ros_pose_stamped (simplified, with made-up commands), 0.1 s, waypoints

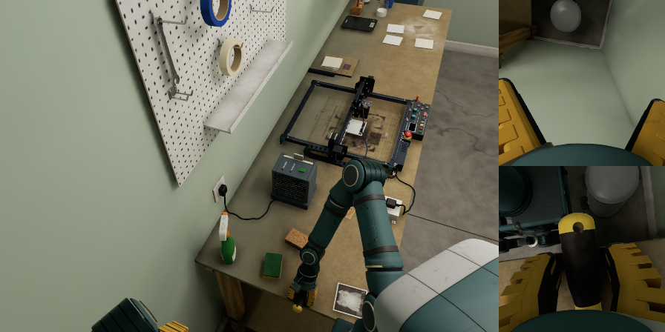R 310 -266 21, 0 47 -88, 100 0 0, 43. L 436 179 614, 0 0 -100, 0 100 0, 87. Camera 185 241 1321, 32 -58 -75, -91 -42 -7
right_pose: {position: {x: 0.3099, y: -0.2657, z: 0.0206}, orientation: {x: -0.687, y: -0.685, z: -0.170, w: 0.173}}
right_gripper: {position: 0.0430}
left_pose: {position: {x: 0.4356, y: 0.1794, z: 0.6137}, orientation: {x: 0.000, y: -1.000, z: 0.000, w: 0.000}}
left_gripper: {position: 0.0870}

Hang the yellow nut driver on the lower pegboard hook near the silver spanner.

right_pose: {position: {x: 0.3097, y: -0.2657, z: 0.0210}, orientation: {x: -0.687, y: -0.685, z: -0.170, w: 0.172}}
right_gripper: {position: 0.0027}
left_pose: {position: {x: 0.4353, y: 0.1795, z: 0.6131}, orientation: {x: 0.000, y: -1.000, z: 0.000, w: 0.000}}
